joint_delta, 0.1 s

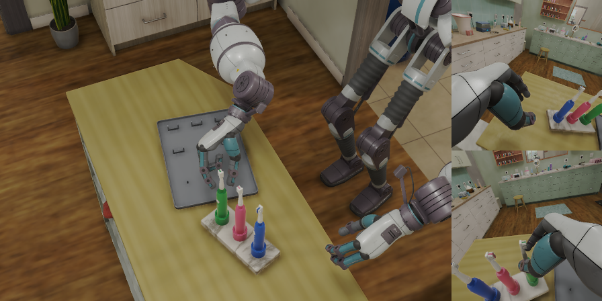R joints 111 8 -81 78 36 -66 116, 921 249 197, 29 59 -76, 90 -43 0, 13, tips 23 35 153, 23 81 155, 9 54 86. L joints 64 63 -8 83 82 -64 34, 809 581 229, 26 -62 -74, -92 -38 0, 39, tips 22 -28 153, 29 -87 155, 6 -88 155. Torso joints 412. Camera 1483 1081 1537, -36 -52 -77, -81 58 -1

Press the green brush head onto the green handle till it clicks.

R500500500500500500500499t499501500i500500500m500500506 L500500500500500500500501t500500500m500501500
